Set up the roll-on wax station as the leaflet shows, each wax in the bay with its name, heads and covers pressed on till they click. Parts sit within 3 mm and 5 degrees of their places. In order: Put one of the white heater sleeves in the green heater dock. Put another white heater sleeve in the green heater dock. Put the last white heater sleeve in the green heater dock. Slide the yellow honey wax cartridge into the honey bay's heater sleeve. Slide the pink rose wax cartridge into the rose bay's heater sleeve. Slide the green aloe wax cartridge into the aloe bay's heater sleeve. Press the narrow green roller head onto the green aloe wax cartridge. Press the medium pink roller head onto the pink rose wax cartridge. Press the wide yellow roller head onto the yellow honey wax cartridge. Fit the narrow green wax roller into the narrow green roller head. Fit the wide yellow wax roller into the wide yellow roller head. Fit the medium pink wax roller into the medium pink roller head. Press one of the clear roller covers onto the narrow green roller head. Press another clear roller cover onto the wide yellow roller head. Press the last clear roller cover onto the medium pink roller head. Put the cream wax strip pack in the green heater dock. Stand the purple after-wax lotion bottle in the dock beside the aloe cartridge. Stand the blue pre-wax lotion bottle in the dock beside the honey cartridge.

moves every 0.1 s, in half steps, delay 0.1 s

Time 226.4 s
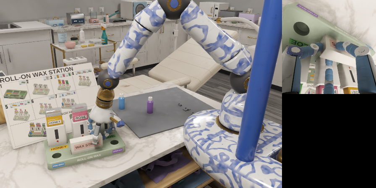C523 R458634459478597507411482458031t500477646i521513646m480512646e524511452

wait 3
Rt500507497i484493493m516494493
Rt500503498i492497497m507497497
Rt500499500i500500501m500500501
Ri501501500m499501500
Rt500499500i501501500m499501500
Rt500498500i502501499m499501499
Rt500496500i503502499m497502499
Rt500492501i507504500m492505500
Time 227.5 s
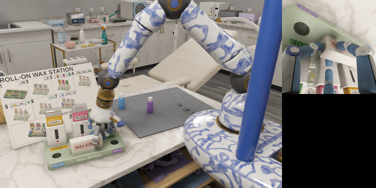C523 R458634459478597506411482458036t500475646i523514646m478513646e524511452

Ri505503500m493504500
Ri503501501
Rt500498500m499501500
R502482501
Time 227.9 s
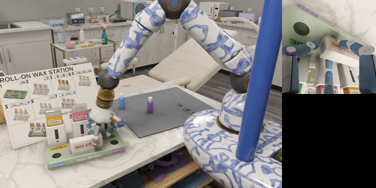C523 R458634459478597506411482458050t500468646i528517646m471517646e524511452

R504456502t500499500
R516432507501500498500
R535420515500498496500
R559430526501498494500
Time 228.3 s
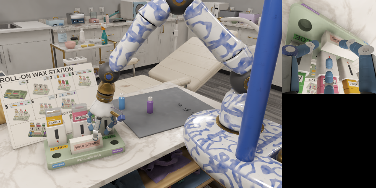C523 R460626460478597507411483458050t500467646i529517647m471517646e529506452

R579450535501496492500
R592472540502496490500
R596488545502496490500
R594496550502494490500
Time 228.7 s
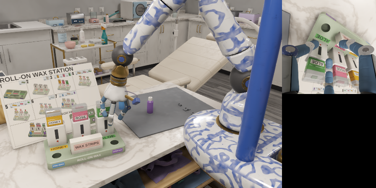C523 R477615467483598507411488455051t500467646i529517647m471517646e546494455

R591500557502494490500
R581502569503496488500
R568502578503496488500
R555502590502496490500
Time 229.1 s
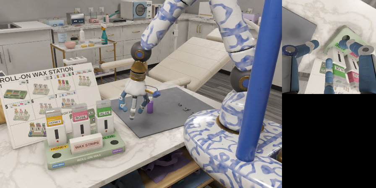C523 R496615480489599508413494452051t500467646i529517647m471517646e554491460

R543502596501496492500
R529502602501496492500
R518502604503496493500
R513502604503496493500
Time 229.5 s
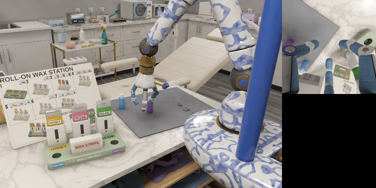C523 R503615498494599509414499449051t500467646i529517647m471517646e555492467

R512502606503498493500
R510502605504498495500e484524541
R509504604504496495500
R509508603504496495500
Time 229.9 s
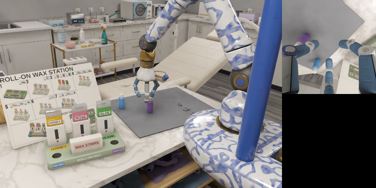C523 R506616520498599510415504447051t500467646i529517647m471517646e553497477

R510516601504498495500
R507524578504498495500
R505532548
R503526523
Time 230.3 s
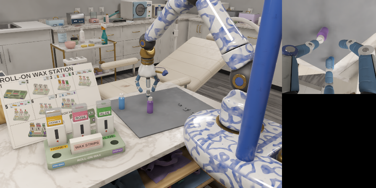C523 R509620541503599512417509445050t500467646i529517647m471517646e549506489

hold
hold
hold
R514502504t500501500m500499500
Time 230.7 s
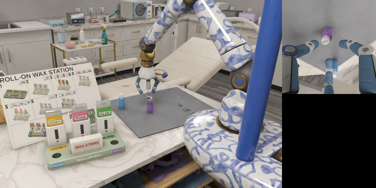C523 R509622543502599513417509445050t500467646i529517647m471517646e549507490

R526506509m501499500
R523504508
hold
hold
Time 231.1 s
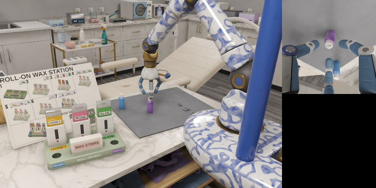C523 R513623545502599513417509445049t500468646i529517647m472516646e550507491

hold
R500520500t500502500i497498500m502499500
R499542502t500504500i496497500m504498500
R499554502t500504500i496497500
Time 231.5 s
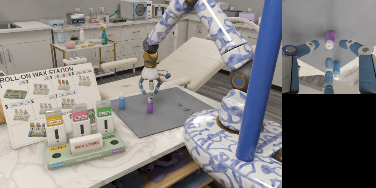C523 R513624545502599513417509445048t500468646i528516647m472516646e550507491

R502550501t500504500i495497500m504498500
R502540501t500504500i495498500m504498500
R500528500t500504500i495498500m504498500
R500514500t500504500i495497500m504498500
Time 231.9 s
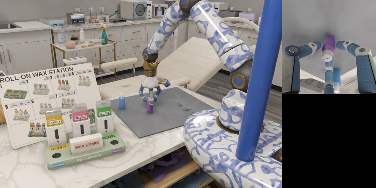C523 R513635545502599513417509445037t500473646i523513647m477513646e546513495

Rt500504500i495497500m504498500
Rt500504500i495497500m504498500
Rt500501500i499499499m501499500
Rt500503498i495497497m505497497
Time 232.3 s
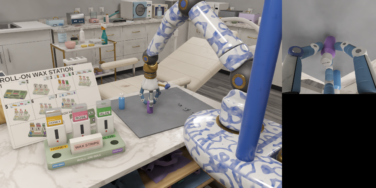C523 R513637545502599513417509445029t500477647i518511647m480512647e546514496

Rt500507497i491495495m509494496
Ri490494495m510494495
Rm509495496
hold
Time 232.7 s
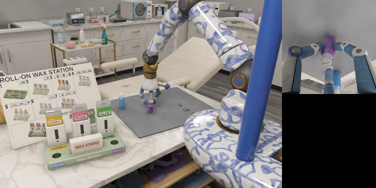C523 R513637545502599513417509445027t500478646i518510646m481511646e546514496

R500496500
R500486500i491495496
R500474500
R500464500
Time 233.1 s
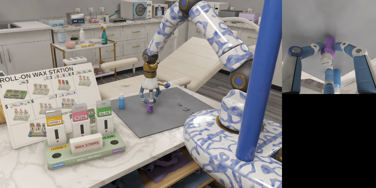C523 R513634545502599513417509445027t500478646i518510646m481511646e547512495

R500460500
R500472500
hold
hold
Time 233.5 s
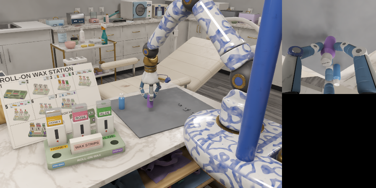C523 R513628545502599513417509445027t500478646i518510646m481511646e549509493

hold
R501498474
R500496445500502500500
R500494417500504500500
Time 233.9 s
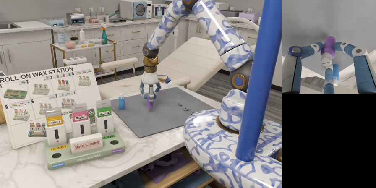C523 R513628542502599513417509445027t500478646i518510646m481511646e549509492

R499492403500504500500
R498492394500504500500
R499492393498504499500t500507497i491496496m508494496
R499492393498504499500
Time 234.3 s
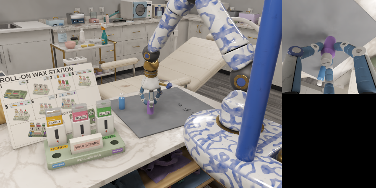C523 R512627521502599513415509448027t500478646i518510646m481511646e548502481

R498492394498504499500
R493492392500506500500
R487490396500506500500
R473490398498506499500
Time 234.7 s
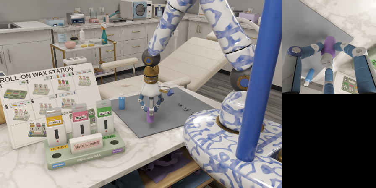C523 R510625496502599514413508452027t500478646i517510646m481511646e547495464

R461490404498506499500
R442490413499506502500
R429490423499506502500
R416490439499506502500
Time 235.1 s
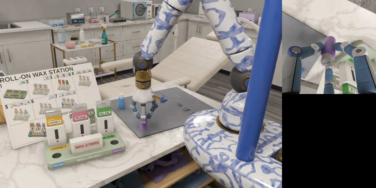C523 R501623479502599513411508455027t500478646i517510646m481511646e545495457

R406492450499506502500e457526473
R403498457499506502500
R410506460499506502500
R436518472499506502500
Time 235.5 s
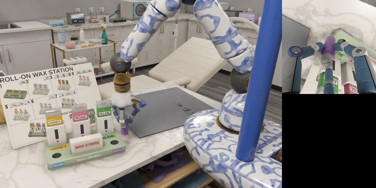C523 R480623467503599513409508460027t500478646i517510646m481511646e533502450

R461528485
R483520495
hold
R502500501
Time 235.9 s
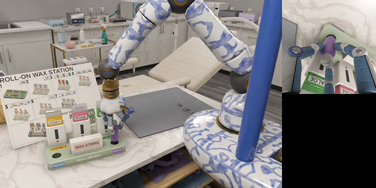C523 R474627465503599513408507461027t500478646i517510646m481511646e529506449

hold
hold
R497504501
R497510503
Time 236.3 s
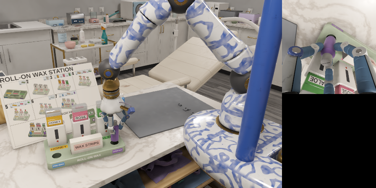C523 R474627465502599513408507461027t500478646i517510646m481511646e529506449

R497516503
R499520502
R502522501
R502522501
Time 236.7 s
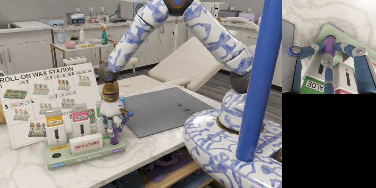C523 R474631466502599513408507461027t500478646i517510646m481511646e527508450

R500522500
R501522498
R501514498
hold
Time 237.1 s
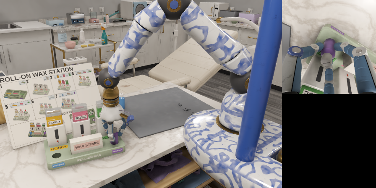C523 R474635465502599513408507461027t500478646i517510646m481511646e524511450

hold
Rt500503499i496497498m505497498
Rt500499500i500499500m501500500
Ri501500500m499500500
Rt500499500i501501500m499501500
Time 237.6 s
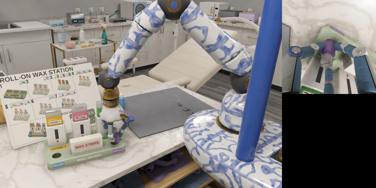C523 R474635465502599513408507461029t500477646i518510646m480512646e524511450

Rt500498500i502501500m498501500
Rt500497500i503502500m498501500
Rt500492500i509505500m493504500
hold
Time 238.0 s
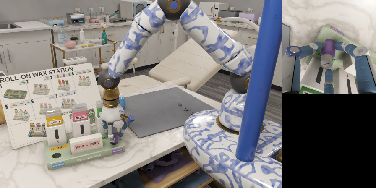C523 R474635465502599513408507461037t500473646i522513646m477513646e524511450

hold
hold
R502484501
R504456502
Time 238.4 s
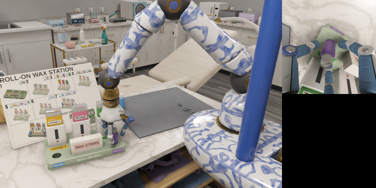C523 R474635466502599513408507461048t500468646i528516646m472516646e525510450

R522434505
R551428514499498502500
R579442524501496503500
R597462532501496503500
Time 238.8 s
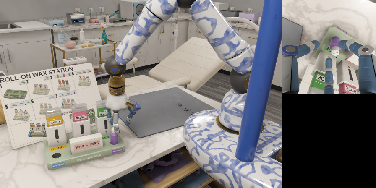C523 R481622467500599512408505460048t500468646i528516646m472516646e533502450

R589482550499496502500
R563490580499496502500
R529494602499496502500
R500496609
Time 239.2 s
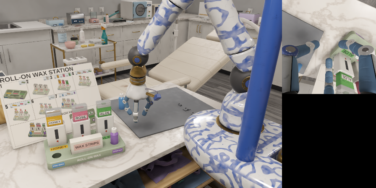C523 R497618481497599513410503457048t500468646i528516646m472516646e546494455

R478498609499498502500
R467498610
R465498609
R463498608501498503500
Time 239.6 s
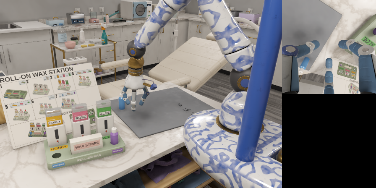C523 R492618507497599512410502456048t500468646i528516646m472516646e544499470

R462498610e475540552
R463498608
R462498606501498503500
R462498610
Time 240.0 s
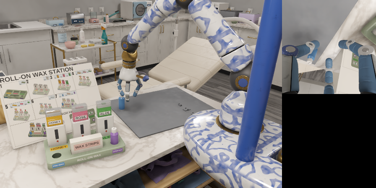C523 R485617527496599511411501455048t500468646i528516646m472516646e540506478

R463504608
R462510606501498503500
R468520588
R479530563
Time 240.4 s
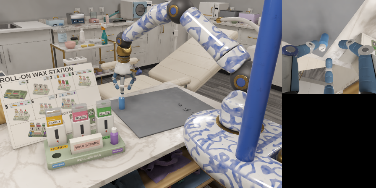C523 R477618549495599511412501453048t500468646i528516646m472516646e536520492

R488528532
R493516510
R497504501
hold
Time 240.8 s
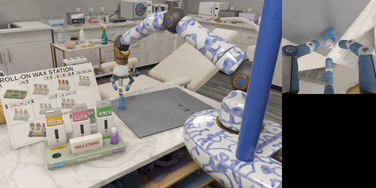C523 R475623556494599511412500453048t500468646i528516646m472516646e533529497

hold
R500520500t500504500i496498500m504498500
R500542500
R498552499i496498500m504498500
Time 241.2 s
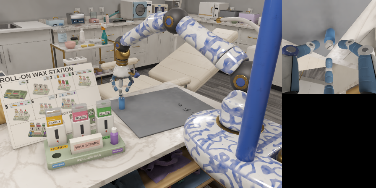C523 R475626555494599511412500453045t500470646i526515646m473515646e533530497

R499550497t500504500i496498500m504498500
R501540498i496498500m504498500
R503528499t500504500i496498500m504498500
R500512500t500504500i496498500m504498500
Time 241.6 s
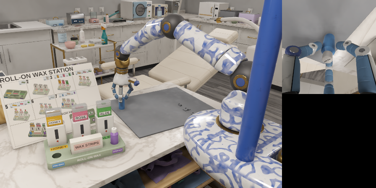C523 R475635555494599511412500453035t500474646i522513646m478513646e531535499

R500504500t500504500i496498500m504497500
R500500500t500504500i496497500m504497500
Rt500499500i500499500m501499500
Rt500503499i496497498m505497498
Rt500506497i492495496m509495495
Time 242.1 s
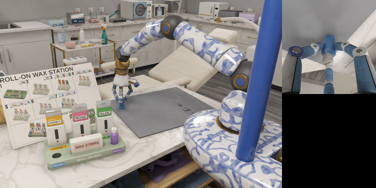C523 R475636555494599511412500453030t500476647i519511647m480512647e531536499

Rt500508497i491495496m510494495
R500498500
R500486500m508495496
R500474500
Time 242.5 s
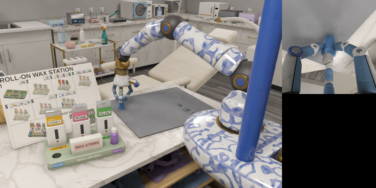C523 R475636555494599511412500453027t500478646i518510646m482511646e531536499

R500462500
R500460500
R500472500
hold
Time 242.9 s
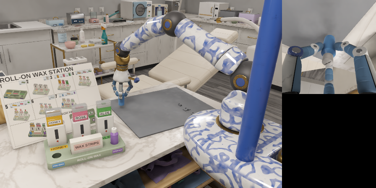C523 R475630555494599511412500453027t500478646i518510646m482511646e532532498

hold
hold
R500474500
R500444500
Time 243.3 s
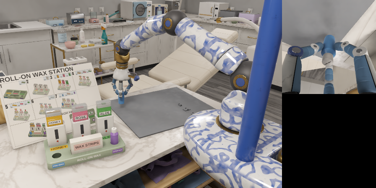C523 R475628555494599511412500453027t500478646i518510646m482511646e532531498

R498416495
R495402487500498500500
R487398470500494500500
R481406454500492500500
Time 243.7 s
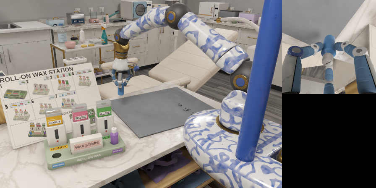C523 R474613554494599512412500453027t500478646i518510646m482511646e535524495

R474424436498488499500
R467440420498486499500
R461458411500484500500
R461472406500482500500i491496496m507494497
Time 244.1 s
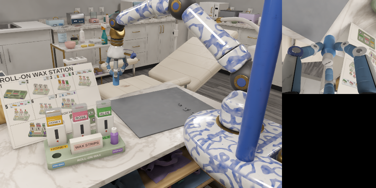C523 R468595539492599511417500445027t500478646i518510646m482511646e536513484

R459480403498482499500
R458482401498482499500
R458482401498482499500
R460484402500482500500
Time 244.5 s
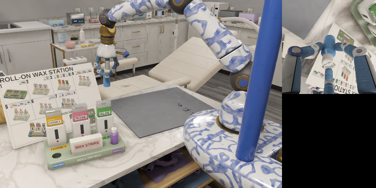C523 R460591521491599510424500436027t500478646i518511646m481510646e535509478

R459484403500482500500
R458482403498482499500
R458482401498482499500
R458484401500482500500
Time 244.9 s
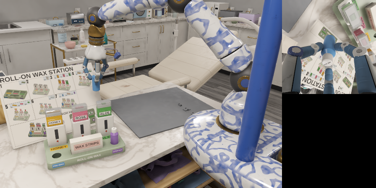C523 R450587498491599508434500425027t500478646i518511646m481510646e531508468

R458482401500482500500e477504457
R458482401498482499500i493494496m509495496e475510458
R458484401497482501500
R458486401499482502500
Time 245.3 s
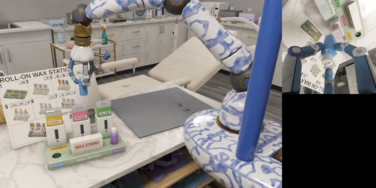C523 R442584479490599507443500418027t500478646i518511646m481510646e528509462

R458488403500482500500
R456496402500482500500
R457518409500484500500
R462542418499486502500
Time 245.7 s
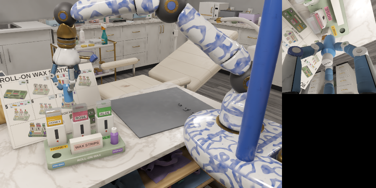C523 R433582458489599506454500411027t500478646i518510646m481511646e521515454

R466570437499490502500
R474590460499492502500
R480602480
R487604494
